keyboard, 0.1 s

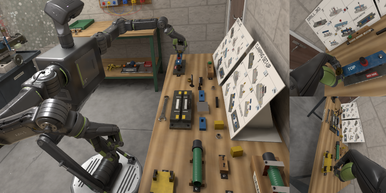R -150 501 465, 27 91 -30, 68 4 73, 0, tips 14 38 123, 19 48 125, 6 44 68, -10 41 60, -22 40 55. L 171 607 1466, -1 100 0, -100 -1 1, 21, tips 20 -29 124, 24 -66 125, 6 -65 125, -10 -40 63, -21 -39 57. Base. Camera 703, -6 54 84, 99 12 0

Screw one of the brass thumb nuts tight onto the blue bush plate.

L> e7 x16 thumb -1 -1 0 index 0 1 -1 little 0 0 -1
